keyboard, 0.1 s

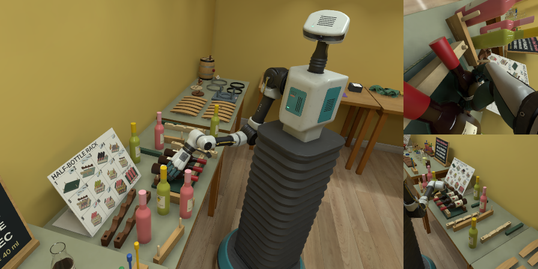R -88 835 1085, -50 84 21, -27 9 -96, 68, tips 15 5 124, 21 88 126, 4 88 126, -13 89 122, -28 93 108. Base. Camera 902, 4 48 87, 100 -7 0

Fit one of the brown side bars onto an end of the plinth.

> r14 s1 x1 ring 1 0 0
